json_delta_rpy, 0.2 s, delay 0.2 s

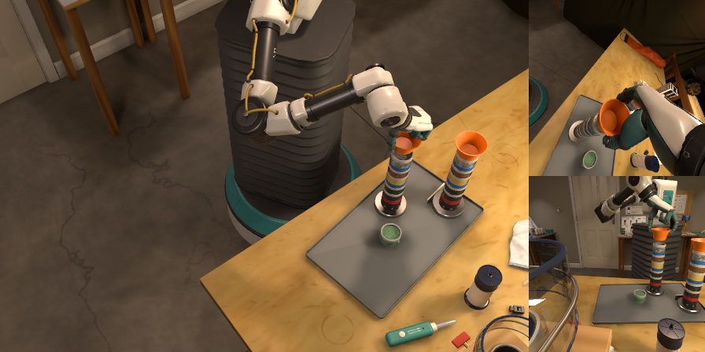R 427 -343 1051, 0 0 -100, 55 83 0, 66, tips 15 6 124, 23 88 125, 6 87 125, -10 42 56, -22 42 51. Base. Camera 524 -1347 2257, -25 52 -82, 92 39 -3

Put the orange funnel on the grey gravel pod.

{"arm": {"position": {"x": 1.2, "y": 0.3, "z": -8.2}, "rotation": {"roll": -0.2, "pitch": -0.7, "yaw": 0.0}, "grip": 0.53}}
